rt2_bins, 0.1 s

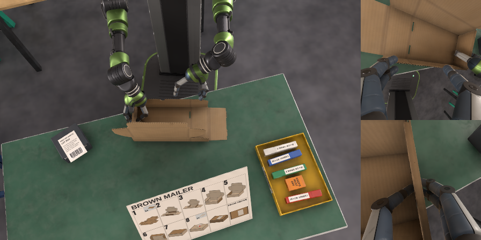R 483 -131 833, 46 -18 -87, -2 -98 20, 4, tips 0 -20 143, 12 1 145, -12 1 146. L 393 103 924, 37 -29 -89, 15 -92 36, 92, tips 0 55 146, 12 -54 147, -12 -54 147. Base. Camera 1007 178 2210, -36 -7 -93, -9 100 -4

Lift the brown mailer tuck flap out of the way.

0 128 125 128 128 128 128 255 128 128 128 128 128 128 128 128 128 127 128 128 124 132 141 68 128 128 128 128 128 128 128 128 128 128 128 128
